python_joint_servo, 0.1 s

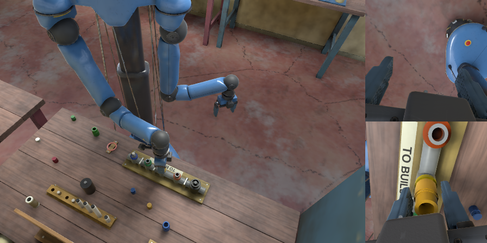R joints -45 27 79 0 -105 -36, 439 149 94, 0 0 -100, 99 -15 0, 44. L joints 85 -9 122 0 -113 -70, 105 500 80, 0 0 -100, 26 -97 0, 94. Torso joints 773. Base. Camera 986 176 1135, -61 7 -79, 7 100 3
right.servo_j([-0.794, 0.463, 1.374, 0.001, -1.835, -0.626])
right.gripper.move(0.044)
left.servo_j([1.485, -0.161, 2.135, 0.003, -1.970, -1.220])
left.gripper.move(0.094)
torso.move(0.773)
base.move(0.000, 0.000, 0.000)

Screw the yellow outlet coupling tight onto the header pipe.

right.servo_j([-0.793, 0.464, 1.372, 0.001, -1.834, -1.072])
